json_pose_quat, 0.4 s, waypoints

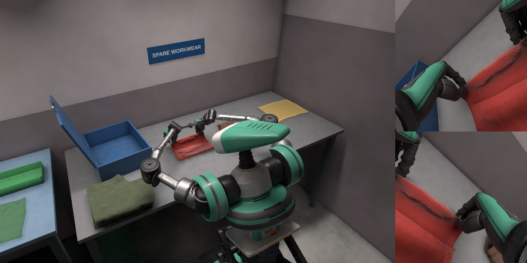R 734 -68 58, 13 2 -99, 99 11 13, 2, tips 16 33 124, 21 50 126, 3 50 126, -13 47 122, -28 49 109. L 729 113 58, 13 -1 -99, -99 9 -13, 0, tips 16 -34 125, 21 -50 126, 8 -49 127, -12 -47 121, -28 -49 110. Base. Camera -552 556 1003, 75 -36 -55, -46 -89 -4
{"right": {"position": [0.734, -0.068, 0.058], "rotation": [0.043, 0.666, 0.743, 0.049], "gripper": 0.002, "thumb": [0.016, 0.033, 0.124], "index": [0.021, 0.050, 0.126], "middle": [0.003, 0.050, 0.126], "ring": [-0.013, 0.047, 0.122], "little": [-0.028, 0.049, 0.109]}, "left": {"position": [0.729, 0.113, 0.058], "rotation": [0.046, -0.671, 0.738, -0.048], "gripper": 0.000, "thumb": [0.016, -0.034, 0.125], "index": [0.021, -0.050, 0.126], "middle": [0.008, -0.049, 0.127], "ring": [-0.012, -0.047, 0.121], "little": [-0.028, -0.049, 0.110]}, "base": [0.000, 0.000, 0.000]}

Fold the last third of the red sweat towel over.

{"right": {"position": [0.733, -0.069, 0.059], "rotation": [0.041, 0.666, 0.743, 0.053], "gripper": 0.000, "thumb": [0.019, 0.067, 0.109], "index": [0.018, 0.029, 0.115], "middle": [0.005, 0.039, 0.120], "little": [-0.027, 0.050, 0.109]}, "left": {"position": [0.729, 0.113, 0.060], "rotation": [0.047, -0.670, 0.739, -0.050], "thumb": [0.019, -0.068, 0.109], "index": [0.019, -0.032, 0.117], "middle": [0.005, -0.038, 0.120], "ring": [-0.012, -0.046, 0.121]}}
